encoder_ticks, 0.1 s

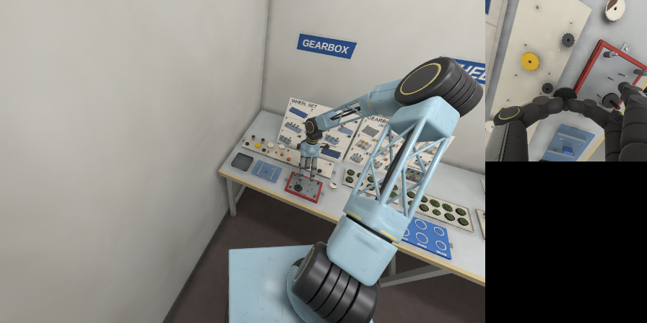R joints 42 55 34 103 -47 41 -153, 677 -185 62, -6 0 -100, -99 11 6, 4, tips 0 -15 157, 30 101 174, 0 11 159, -30 101 174. Torso joints 600. Base. Camera 16 199 931, 63 -3 -78, -5 -100 0
2522,2672,2439,3220,1518,2520,302,4,0,-15,157,30,101,174,0,11,159,-30,101,174,600,0,0,2048

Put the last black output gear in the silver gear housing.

2554,2631,2430,3322,1497,2465,311,0,0,-11,154,30,95,175,0,4,155,-30,96,176,600,0,0,2048
